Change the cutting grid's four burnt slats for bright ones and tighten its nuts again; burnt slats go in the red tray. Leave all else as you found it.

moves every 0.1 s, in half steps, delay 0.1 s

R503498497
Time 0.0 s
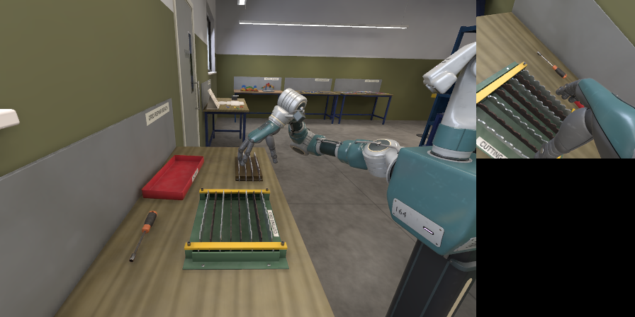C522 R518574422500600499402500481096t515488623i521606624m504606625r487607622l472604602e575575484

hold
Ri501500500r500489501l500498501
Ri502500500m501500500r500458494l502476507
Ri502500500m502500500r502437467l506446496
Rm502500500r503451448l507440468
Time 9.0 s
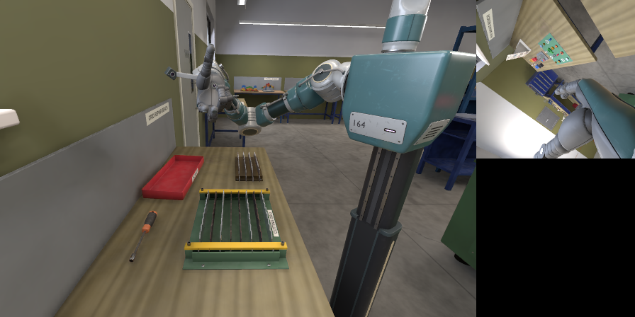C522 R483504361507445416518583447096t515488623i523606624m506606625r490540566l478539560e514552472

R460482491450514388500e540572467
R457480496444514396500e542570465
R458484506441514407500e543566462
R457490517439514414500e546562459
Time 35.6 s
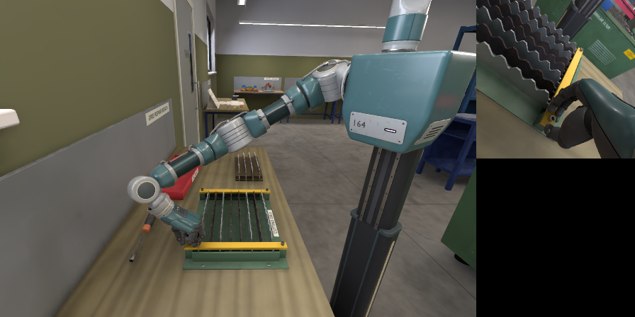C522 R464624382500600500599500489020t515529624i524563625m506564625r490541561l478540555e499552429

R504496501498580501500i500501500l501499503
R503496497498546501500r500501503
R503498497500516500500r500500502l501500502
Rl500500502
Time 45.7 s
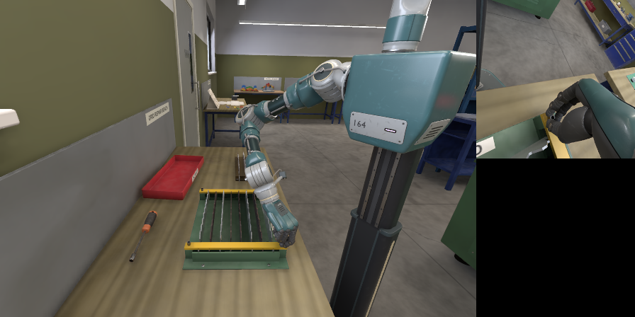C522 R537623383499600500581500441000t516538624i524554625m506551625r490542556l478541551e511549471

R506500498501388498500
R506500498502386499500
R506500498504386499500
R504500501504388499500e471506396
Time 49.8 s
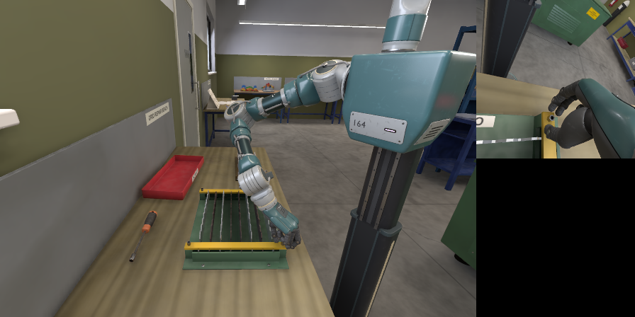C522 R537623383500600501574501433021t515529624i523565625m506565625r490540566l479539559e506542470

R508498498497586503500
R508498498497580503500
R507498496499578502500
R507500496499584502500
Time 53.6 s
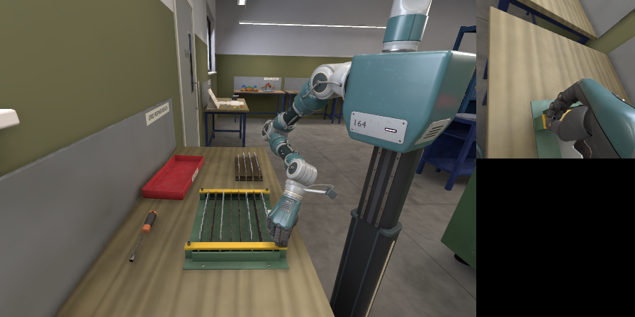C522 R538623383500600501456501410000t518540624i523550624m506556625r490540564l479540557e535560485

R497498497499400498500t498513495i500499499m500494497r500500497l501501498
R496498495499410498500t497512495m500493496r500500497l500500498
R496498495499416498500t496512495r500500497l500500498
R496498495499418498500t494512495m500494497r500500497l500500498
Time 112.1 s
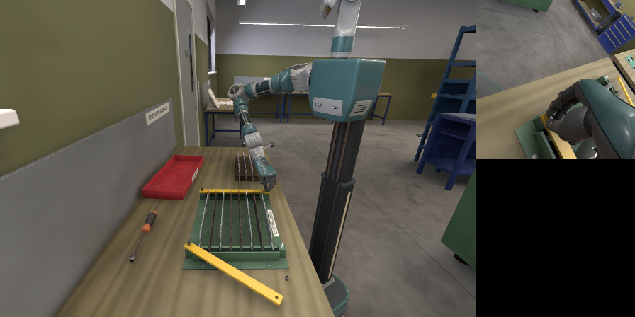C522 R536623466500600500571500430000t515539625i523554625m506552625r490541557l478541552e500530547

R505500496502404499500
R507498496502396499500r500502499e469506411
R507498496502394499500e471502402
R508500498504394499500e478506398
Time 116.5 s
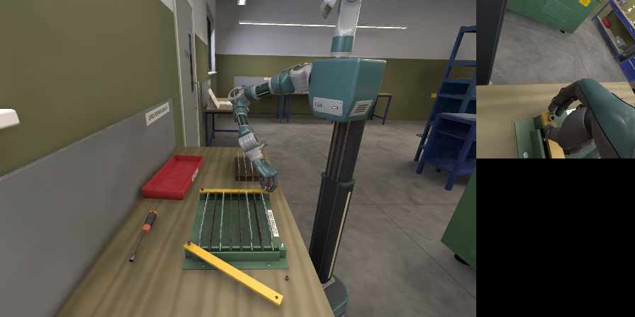C522 R536623466500600501565501424021t515529624i523565625m506564625r490541566l479539560e507537554

R508498500499572502500
R508498498498570501500
R508500498498574501500
R505500496499582502500
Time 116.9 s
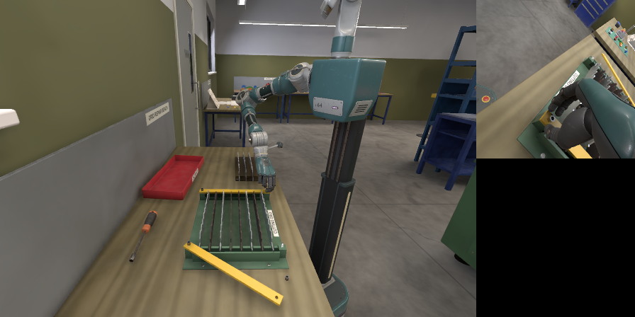C522 R536623465500600501515501401021t515529624i523565625m506564625r490541566l479539560e518543564

R505500496499590502500
R505498494499600502500
R503498495499606504500
R503498495499606504500
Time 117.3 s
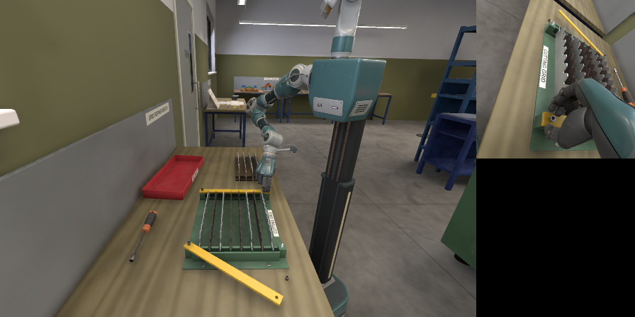C522 R536623465501600500439501421021t515529624i523565625m506564625r490541566l479539560e534559565

R503500497499600502500e587590457
R504500499499590502500
R503500497501572502500
R505500496502540501500
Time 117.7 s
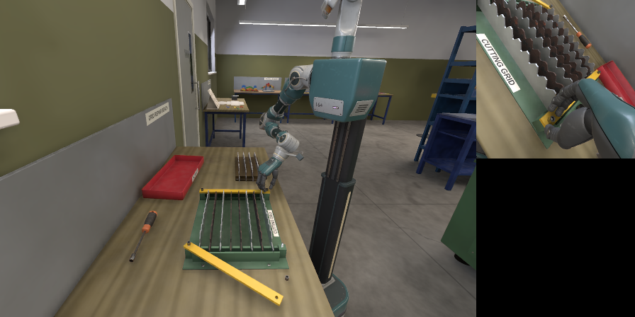C522 R535623466500600499405500470021t515529624i523565625m506564625r490541566l479539560e551575556

hold
hold
R502500499500502500500i501499500m500499500
R502502499500506500500t500504500i501495500m500495500
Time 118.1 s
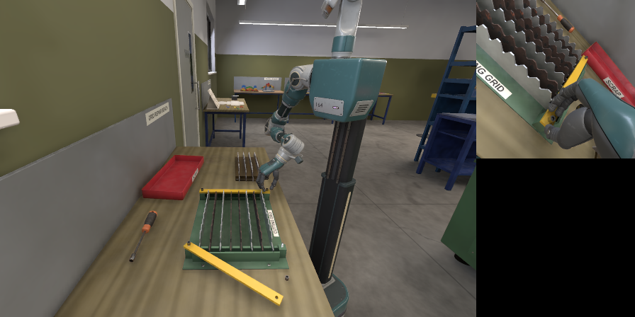C522 R535623466500600500402500481021t515529624i523565625m506564625r490541566l479539560e553577554

R502502499500506500500
R502500499500506500500i500495500m500495500
Rt500503500i500495500m500495500
R502500499500500500500t500503501i500495500m500495500
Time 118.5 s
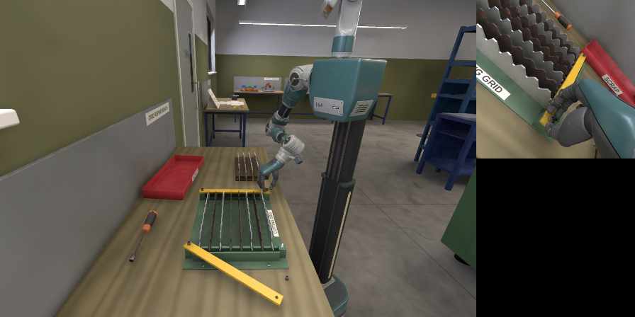C522 R535623466500600500401500486011t515532624i524559625m506559626r490541566l479539560e554578553

R501500498500496500500t500503501i500495500m500495500
R501500498500490500500t500504500i499494500m500495500e482490510
R501500498502464499500t500506500m500495500e459470529
R502500499502436499500t500503499i499498499m500499499
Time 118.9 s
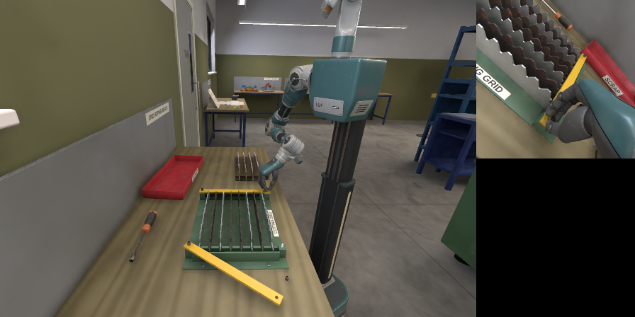C522 R535623466500600500404500473002t515536625i524553626m506553626r490541566l479539560e550575556

R502500499502414499500t500507497i499497498m500497497l500500499
R502502499501402498500t501513495i499494497m500495496r500500497l500500497e411406551
R502500499499398498500t501516495i498492497m500493497l501500497
R504500499499398498500t501515495r500500497
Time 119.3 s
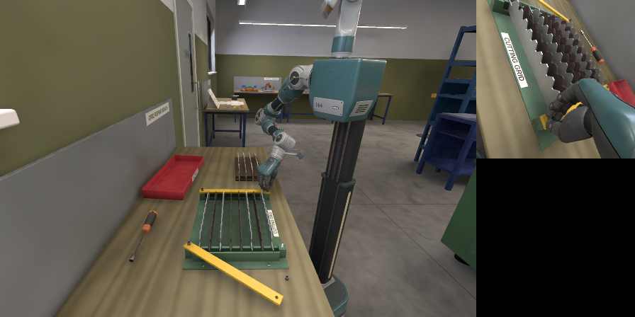C522 R536623466499600501443500418000t515538624i524553625m506552625r490540564l479539557e533558565

R503500497501402498500r500500497l501501497
R503500497501408498500
R503500497499416498500r500500497l500500498e430440475
R504500499499422498500r500500497l500500498
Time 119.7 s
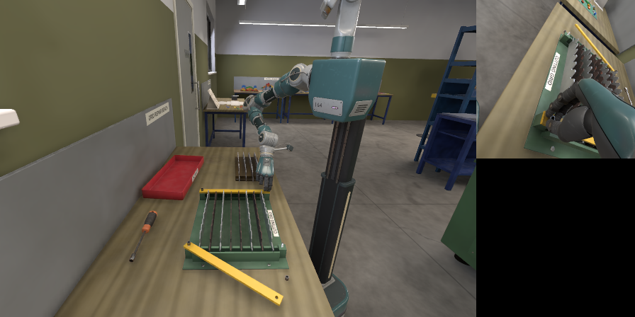C522 R536623465499600500510501400000t516537624i524552625m506552625r490540560l479540554e518543563

R504500499499426498500
R503500497500428500500
R503500497502422499500r500501498l500501498
R503500497502416499500
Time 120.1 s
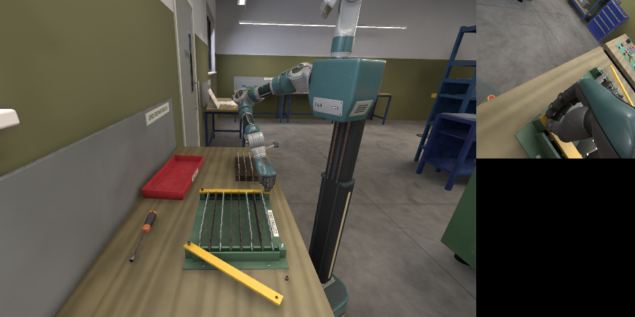C522 R536623465499600500555500416000t516537624i524553626m506551625r490540558l479540553e506536554

R504500499502408499500
R504500499502400499500t500515495m499496498r499501499l500501499
R506500498504396499500
R506500498504394499500
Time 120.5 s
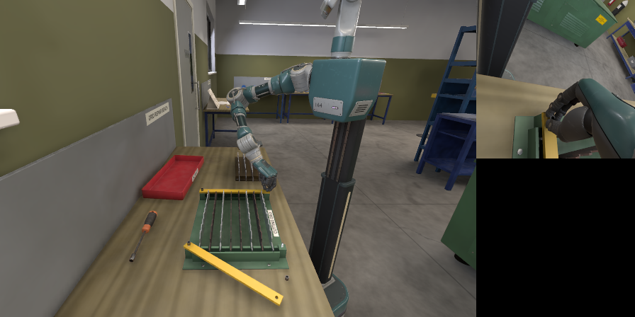C522 R536623466499600500598501480000t516538624i524553626m505551625r490542556l478541551e499538538

R505500496504394499500t500514495r500502499e474510399
R506500498502394499500
R508500498502394499500e484502398
R508500498504394501500e491500398
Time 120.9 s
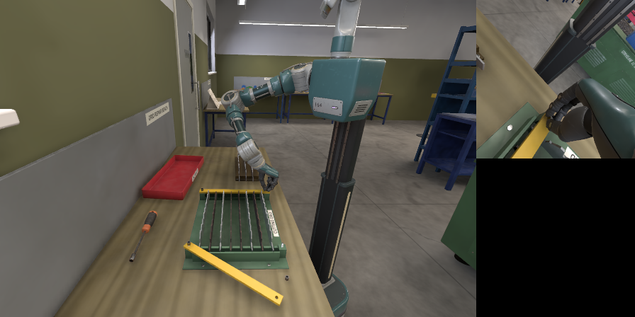C522 R536623466500600499589500546000t515538624i524553626m505551625r490543556l478541551e494539517

R506498498504392501500e497498405
R506498500502392501500
R506500500502396501500
R506500500502402501500e507490425
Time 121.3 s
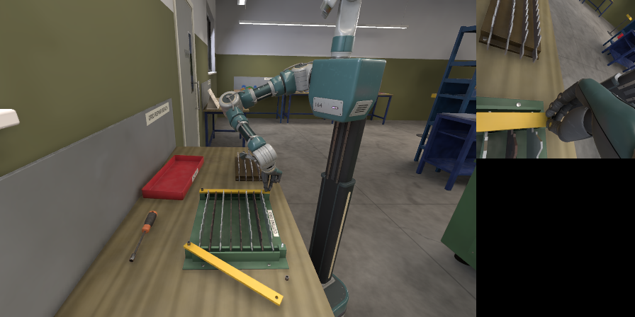C522 R536623466500600499530501595000t515538624i524553626m505551625r490543556l478541551e494538499

R506500500502410501500
R504498501502420501500
R504498501502446501500
R504500501502476501500
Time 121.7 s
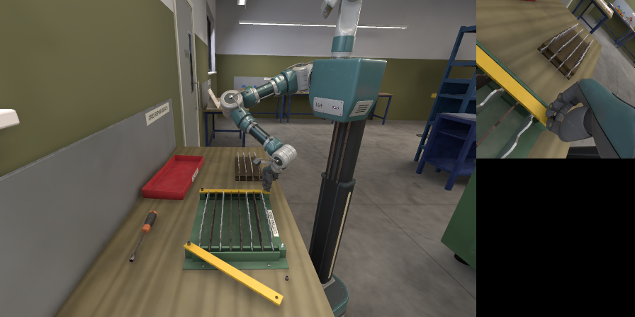C522 R537624466500600500469500595000t515538624i524553626m505551625r490543556l478541551e495535488

Rt499514495i498492497
hold
R502500499500500500500
hold
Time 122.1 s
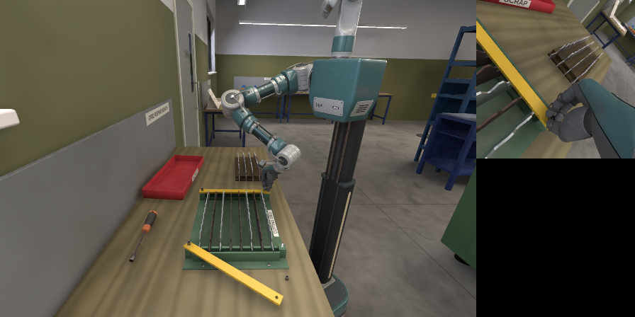C522 R537624466501600501463500593000t514538624i524552625m505551625r490543556l478541551e495535487

hold
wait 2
R504498501t500507498i499497499m500498499
R504498501499502502500t501500500i500500501m500499500
Rt500499500i500501500m500501500
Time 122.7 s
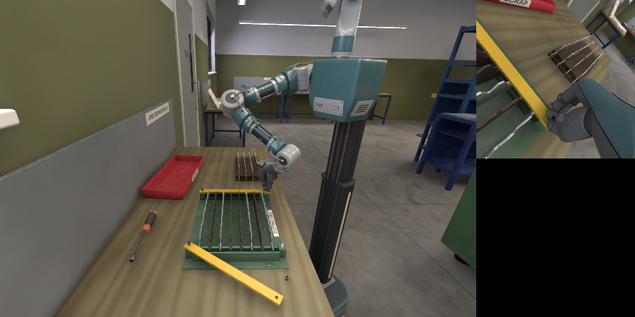C522 R537623466500600500464500593001t514536625i524553626m505551625r490543556l478541551e495535487

R506500498t500499500i500502500m500502500
Rt500499499i500502499m500503500
R505496496t500499499i501507500m500504500
R505476496500502500500t500493499i500509498m500511500r500498504l500499503
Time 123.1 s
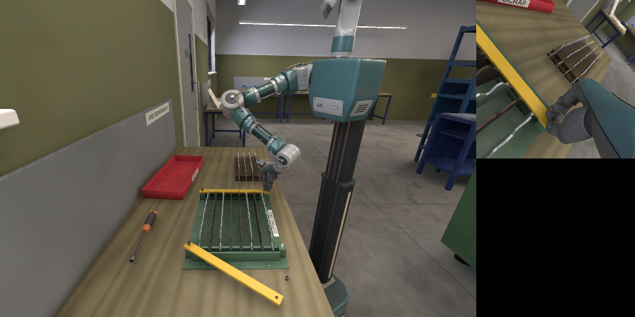C522 R537623466500600500464500593005t515534624i524554627m505554625r490543556l478541551e495535487

R502458499500512500500t500493500i501517498
R494458502498542501500t500496500i500510499m501507500r500498507l501498506
R488468503498574501500i500504500r500500504l500499503
R485480505500588500500i499498500r500500504l500500502
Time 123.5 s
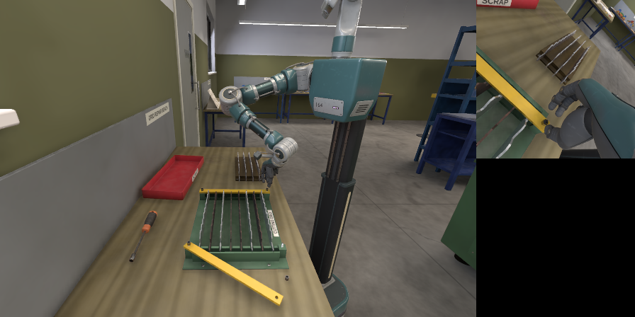C522 R535615466500600500493500600022t514528624i524567625m506564625r490541562l478539556e492532495

R485490505500590500500l500500502
R486494502498590501500r500500502e493494575
R486498502498590501500r500500502
R486498502498590501500l501500502
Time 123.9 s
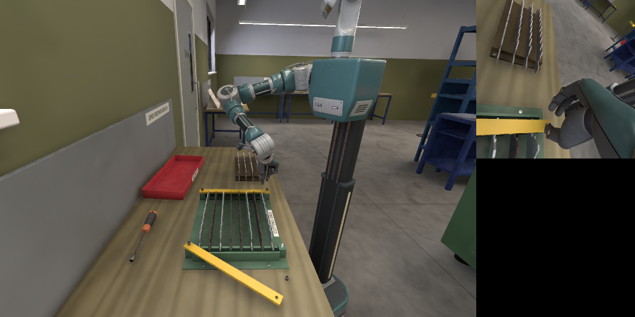C522 R531614467500600500565500576021t515528624i523565625m506564625r490541565l478539558e491531511

R487500504498590501500r500499501
R485500505498588501500
R485500505498588501500e515492585
R484500503498590501500e519488586
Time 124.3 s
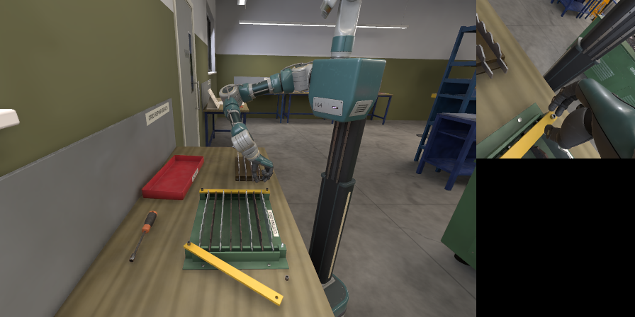C522 R528614468500600500596500527021t515528624i523565625m506564625r490540566l479539559e493531530

R484498503498590501500e526488586
R484498503498590501500e529486585
R484500503499588502500
R484500503499588502500
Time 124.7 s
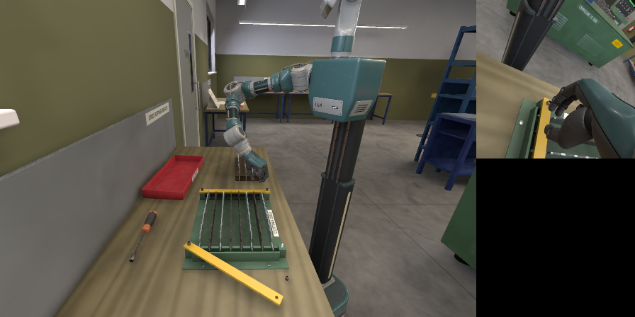C522 R523613469500600501592500461021t515528624i523565625m506564625r490540566l479539559e499528547

R482500503498590501500
R482500501498590501500
R482498501499588502500
R484498501499582502500e537498547
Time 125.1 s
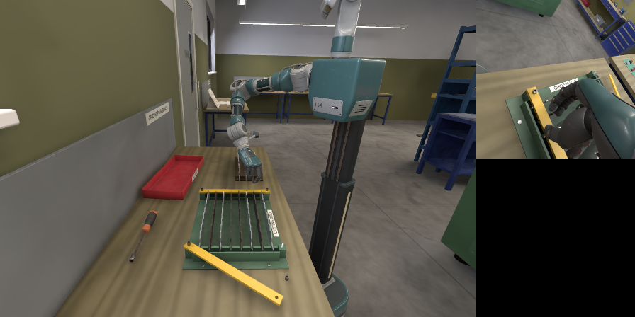C522 R518613469500600501548501412021t515528624i523565625m506564625r490540566l479539559e507525560

R485500500498576501500e542516544
R485500498498572501500e542526537
R483500499500572500500e542534529
R480500497500572500500e538538522
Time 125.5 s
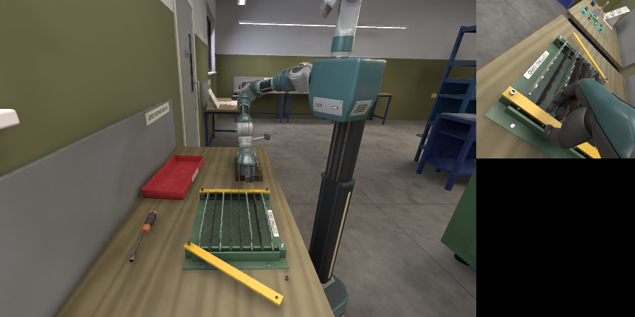C522 R514613469501600500487500401021t515528624i523565625m506564625r490540566l479539559e516531568

R477500499501578502500
R472500498499584502500
R465500496499588502500
R463500494501590502500
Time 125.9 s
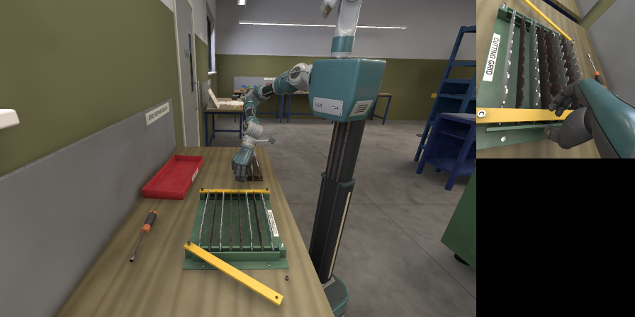C522 R507613469501600500438500422021t515528624i523565625m506564625r490540566l479539559e521541568

R459500495501592502500
R453500495501592504500
R437500492501590502500
R419500488502588501500e490566417
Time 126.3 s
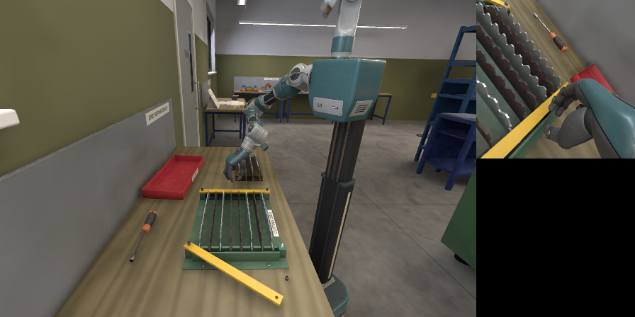C522 R493613468500600499401500486021t515528624i523565625m506564625r490540566l479539559e523557557

R399500484502574501500e477546415
R385500480502556501500
R390500481500542500500
R408500484500532500500
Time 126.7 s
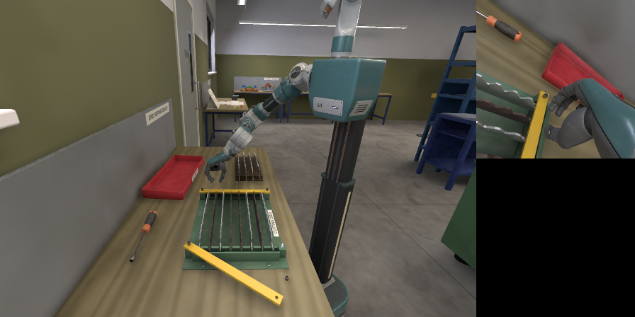C522 R472614465500600500403500523021t515528624i523565625m506564625r490540566l479539559e518565540

R443512490501520502500
R477522494501510502500
R497518497
hold
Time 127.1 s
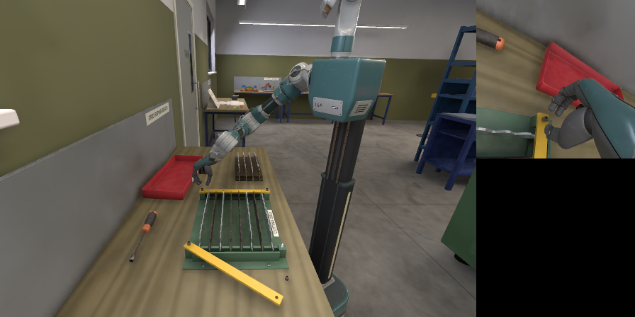C522 R464618464500600500406500533021t515528624i523565625m506564625r490540566l479539559e517567534

R502500499
hold
hold
R503498497e511512495
Re530530487
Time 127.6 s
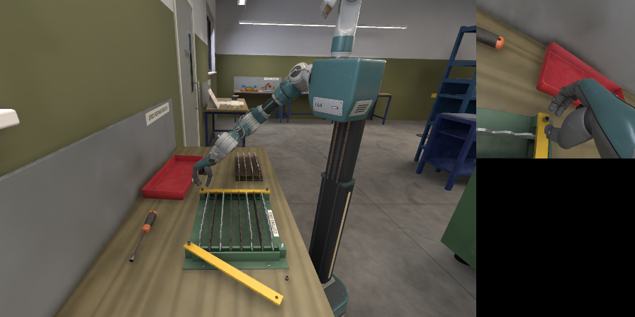C522 R464618464500600500405500533021t515528624i523565625m506564625r490540566l479539559e518568534

R505500496e540542480
R503500497e545544476
R503500497e546542474
Re547538469
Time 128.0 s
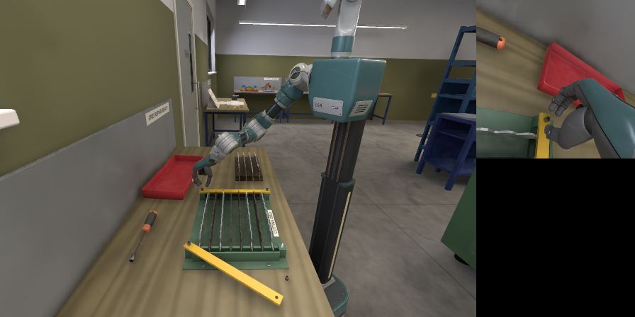C522 R464618463500600500406500533021t515528624i523565625m506564625r490540566l479539559e527577529

Re536528475
R504498499
hold
hold
